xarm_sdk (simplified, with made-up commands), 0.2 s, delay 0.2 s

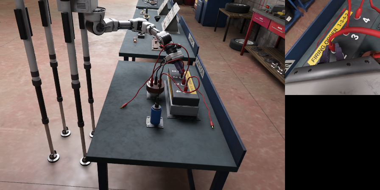R 807 -216 944, 50 -51 -70, -71 -70 0, 18. Base. Camera 567 -1422 1502, 1 85 -53, 100 3 6
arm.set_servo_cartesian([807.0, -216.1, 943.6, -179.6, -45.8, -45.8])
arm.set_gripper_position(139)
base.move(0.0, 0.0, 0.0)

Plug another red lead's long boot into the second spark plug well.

arm.set_servo_cartesian([808.7, -216.8, 915.7, -180.1, -43.9, -45.1])
arm.set_gripper_position(0)
base.move(0.0, -0.2, 0.0)
